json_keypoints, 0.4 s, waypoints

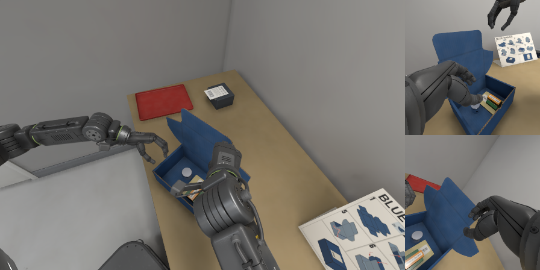R 551 -100 1154, 23 24 -94, 87 39 31, 25, tips 13 22 103, 18 59 105, 4 61 105, -11 62 102, -23 64 92. L 492 82 1035, -4 -65 -76, -89 37 -26, 31, tips 13 -18 104, 17 -62 106, 4 -61 106, -11 -62 102, -23 -64 92. Base. Camera 354 -208 1571, 46 36 -81, 64 -77 2
{"right": {"points": [523.5, -129.1, 1267.5, 531.3, -108.9, 1147.4, 570.5, -91.2, 1161.4], "thumb": [13.2, 22.0, 103.5], "index": [17.9, 58.7, 104.9], "middle": [3.8, 61.0, 104.8], "ring": [-10.7, 62.4, 102.3], "little": [-22.9, 63.7, 92.0]}, "left": {"points": [497.6, 159.1, 1126.4, 469.5, 91.1, 1028.1, 515.3, 72.1, 1041.6], "thumb": [12.9, -17.7, 104.4], "index": [17.4, -61.8, 105.5], "middle": [3.7, -61.4, 105.7], "ring": [-10.8, -61.9, 102.2], "little": [-22.9, -64.1, 92.0]}, "base": [0.0, 0.0, 0.000]}

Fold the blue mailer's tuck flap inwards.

{"right": {"points": [570.1, -30.9, 1297.3, 590.4, -1.2, 1179.9, 637.8, 0.8, 1200.0], "thumb": [12.9, 17.7, 104.1], "index": [17.9, 61.0, 105.2], "middle": [3.7, 60.9, 104.7], "ring": [-10.7, 63.0, 102.3], "little": [-22.7, 63.7, 92.0]}, "left": {"points": [546.7, 288.3, 1100.2, 541.8, 186.3, 1032.0, 592.3, 192.4, 1038.6], "thumb": [13.0, -17.4, 104.5], "index": [17.3, -61.9, 105.6], "ring": [-10.8, -61.8, 102.1], "little": [-22.8, -64.1, 92.0]}, "base": [-0.6, -0.7, 0.000]}
